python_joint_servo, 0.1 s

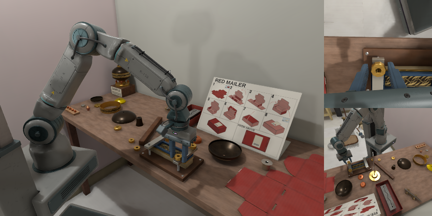R joints 65 31 -24 97 14 56 104, 124 -515 81, -1 1 -100, 31 95 1, 37. Torso joints 376. Base. Camera -451 -653 528, 87 29 -40, 31 -95 -3
arm.servo_j([1.136, 0.535, -0.419, 1.701, 0.249, 0.969, 1.809])
arm.gripper.move(0.037)
torso.move(0.376)
base.move(0.000, 0.000, 0.000)

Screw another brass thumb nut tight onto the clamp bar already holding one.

arm.servo_j([1.229, 0.515, -0.293, 1.706, 0.180, 0.954, 1.384])
